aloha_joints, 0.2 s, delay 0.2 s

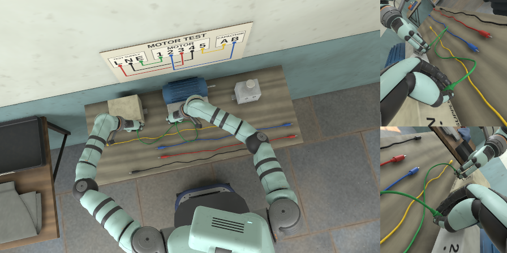R joints 69 15 -55 59 103 -71 -25, 532 72 68, 3 0 -100, 4 100 0, 6, tips 13 32 103, 17 50 105, 4 51 105. L joints 67 58 -75 68 147 -73 -61, 531 256 66, -2 0 -100, -2 100 0, 7, tips 13 -31 103, 18 -50 105, 3 -51 104. Torso joints 280. Base. Camera 196 33 1485, 21 -1 -98, -20 -98 -3
[1.172, 1.019, -1.305, 1.189, 2.568, -1.269, -1.061, 0.08, 0.013, -0.031, 0.103, 0.018, -0.050, 0.105, 0.003, -0.051, 0.104, 1.197, 0.264, -0.963, 1.027, 1.791, -1.232, -0.435, 0.07, 0.013, 0.032, 0.103, 0.017, 0.050, 0.105, 0.004, 0.051, 0.105, 0.280, 0.000, 0.000, 0.000]

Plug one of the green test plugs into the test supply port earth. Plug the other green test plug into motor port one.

[1.159, 0.981, -1.258, 1.127, 2.552, -1.316, -1.052, 0.00, 0.014, -0.043, 0.098, 0.017, -0.041, 0.101, 0.004, -0.046, 0.103, 1.215, 0.238, -0.950, 0.958, 1.811, -1.241, -0.476, 0.00, 0.014, 0.046, 0.098, 0.017, 0.041, 0.102, 0.004, 0.047, 0.103, 0.280, 0.000, 0.000, 0.000]
